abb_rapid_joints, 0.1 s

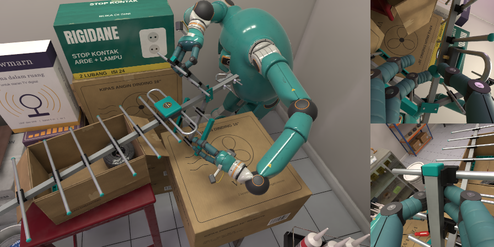R joints 135 -10 -38 46 47 -62 145, 473 418 416, 52 73 -45, 64 -68 -36, 0, tips 0 0 141, 12 1 144, -12 1 144. L joints -1 92 1 61 16 86 -90, 445 550 203, 59 -80 3, 23 21 95, 19, tips 0 16 147, 12 -33 147, -12 -8 143. Torso joints 415. Camera 611 1052 865, -16 -66 -73, -97 24 0
T_ROB_R: MoveAbsJ [135.2,-9.6,-37.8,46.4,47.1,-62.0,145.2], vmax, fine, tool0;
T_ROB_R: g_MoveTo 0.0;
T_ROB_R: Set_thumb [0.0,-0.2,140.9];
T_ROB_R: Set_index [11.5,0.5,143.9];
T_ROB_R: Set_middle [-11.5,0.5,143.8];
T_ROB_L: MoveAbsJ [-0.8,91.7,0.9,60.7,16.4,85.6,-90.3], vmax, fine, tool0;
T_ROB_L: g_MoveTo 18.9;
T_ROB_L: Set_thumb [0.0,15.8,147.4];
T_ROB_L: Set_index [11.5,-32.6,146.7];
T_ROB_L: Set_middle [-11.5,-7.9,143.1];
Set_torso [415.3];

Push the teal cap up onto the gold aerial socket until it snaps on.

T_ROB_R: MoveAbsJ [135.1,-9.6,-37.8,46.5,47.1,-62.1,145.2], vmax, fine, tool0;
T_ROB_R: Set_thumb [0.0,18.6,128.7];
T_ROB_R: Set_index [11.5,-17.1,133.7];
T_ROB_R: Set_middle [-11.5,-16.1,134.4];
T_ROB_L: MoveAbsJ [4.8,89.0,-2.7,59.5,17.8,86.4,-82.8], vmax, fine, tool0;
T_ROB_L: g_MoveTo 4.3;
T_ROB_L: Set_thumb [0.0,0.8,141.9];
T_ROB_L: Set_index [11.5,-32.4,146.8];
T_ROB_L: Set_middle [-11.5,9.8,133.9];
